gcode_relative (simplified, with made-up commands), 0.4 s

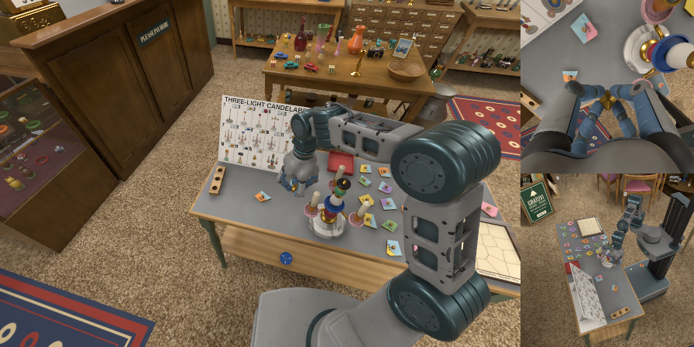R 477 118 184, 0 0 -100, -99 -17 -1, 22, tips 0 -18 158, 19 0 158, 0 22 158, -21 0 157. Base. Head 8 50. Camera 16 174 788, 64 9 -77, 14 -99 0

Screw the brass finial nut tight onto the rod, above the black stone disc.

G91 G1 X-4.7 Y-42.5 Z79.0 A0.0 B0.1 C-1.2 S6.8
